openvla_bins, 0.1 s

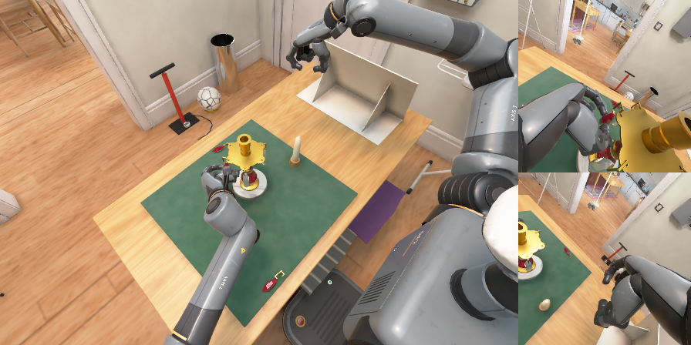R 136 -284 674, 14 57 81, -81 -41 42, 16, tips 17 23 107, 26 69 109, 6 44 74, -13 40 66. L -93 -10 728, 41 -40 82, 91 9 -41, 5, tips 16 -30 108, 25 -59 109, 6 -44 68, -13 -41 60. Camera 762, -3 -54 -84

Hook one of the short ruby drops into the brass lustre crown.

128 128 128 128 128 128 43 128 128 128 128 128 128 128 128 128 128 128 128 129 127 129 128 128 128 0 128 128 128 128 128 128 128 128 128 128 128 128
